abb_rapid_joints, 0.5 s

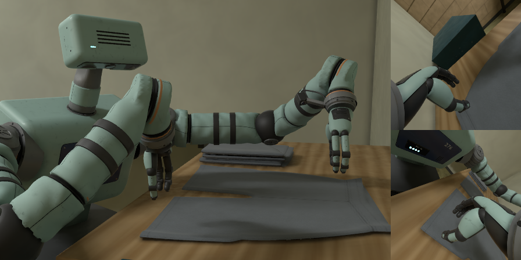R joints 86 40 -28 115 149 -119 14, 415 -37 95, 0 0 -100, -49 87 0, 45, tips 13 10 105, 18 69 106, 3 68 105. L joints 90 64 -30 79 129 -106 12, 647 236 131, -1 -1 -100, -54 84 0, 44, tips 13 -11 104, 18 -68 106, 3 -68 105. Torso joints 86. Base. Camera 1001 -621 325, -64 76 -14, 76 65 0
T_ROB_R: MoveAbsJ [85.8,40.4,-28.2,114.7,149.1,-119.4,13.8], vmax, fine, tool0;
T_ROB_R: g_MoveTo 45.4;
T_ROB_R: Set_thumb [12.9,10.4,104.7];
T_ROB_R: Set_index [17.7,68.5,105.5];
T_ROB_R: Set_middle [3.4,68.2,105.1];
T_ROB_L: MoveAbsJ [89.7,63.6,-29.9,78.7,128.8,-106.0,11.6], vmax, fine, tool0;
T_ROB_L: g_MoveTo 44.5;
T_ROB_L: Set_thumb [13.0,-11.0,104.5];
T_ROB_L: Set_index [17.7,-67.9,105.6];
T_ROB_L: Set_middle [3.5,-68.3,105.3];
Set_torso [86.2];
Set_base [0.0,0.0,0.0];

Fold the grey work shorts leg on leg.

T_ROB_R: MoveAbsJ [79.0,38.5,-28.8,117.1,143.0,-119.1,11.1], vmax, fine, tool0;
T_ROB_R: g_MoveTo 45.6;
T_ROB_R: Set_thumb [12.8,10.1,104.7];
T_ROB_R: Set_index [17.7,68.5,105.6];
T_ROB_R: Set_middle [3.4,68.7,105.4];
T_ROB_L: MoveAbsJ [89.9,54.1,-28.8,56.2,121.9,-105.1,-9.4], vmax, fine, tool0;
T_ROB_L: g_MoveTo 44.7;
T_ROB_L: Set_thumb [12.9,-10.4,103.8];
T_ROB_L: Set_index [17.7,-67.9,105.8];
T_ROB_L: Set_middle [3.5,-68.4,105.4];
Set_base [0.1,0.0,0.0];
